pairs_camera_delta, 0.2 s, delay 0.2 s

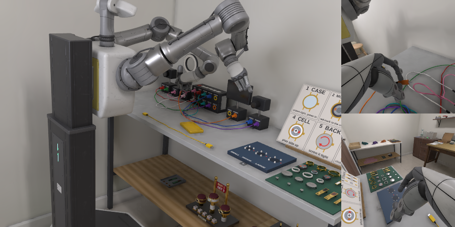R 353 -100 1614, 53 83 21, -13 32 -94, 16, tips 16 28 122, 18 74 123, 7 47 80, -11 43 72. L 68 -135 2038, -14 63 77, 98 1 18, 0, tips 18 -40 122, 29 -59 123, 7 -49 67, -11 -47 59. Base. Camera 655, 6 -95 -32

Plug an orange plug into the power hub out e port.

R: position x=+0 y=+0 z=+0 grip=-1 thumb thumb_x=+0 thumb_y=+0 thumb_z=+0 index index_x=+0 index_y=-1 index_z=+0 middle middle_x=+0 middle_y=+0 middle_z=+0 ring ring_x=+0 ring_y=+0 ring_z=+0 | L: position x=+35 y=+4 z=-6 rotation rx=-2.1 ry=+17.0 rz=+5.7 thumb thumb_x=+4 thumb_y=-18 thumb_z=-9 index index_x=-6 index_y=+14 index_z=-10 middle middle_x=+0 middle_y=+0 middle_z=+0 ring ring_x=+0 ring_y=+0 ring_z=+1 | base forward=+0 left=+0 turn_left=+0.0
